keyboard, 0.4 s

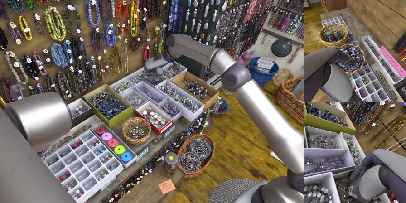R 32 684 801, -3 100 6, -100 -3 8, 0, tips 16 37 137, 24 65 138, 6 36 98, -11 31 88. L -265 469 261, -4 83 55, 75 -34 57, 106, tips 17 12 136, 28 -115 137, 6 -116 138, -18 -116 134. Camera 725, 4 72 69, 100 -5 0

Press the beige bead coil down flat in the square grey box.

R> s1 thumb 1 3 0 index 0 -1 -1
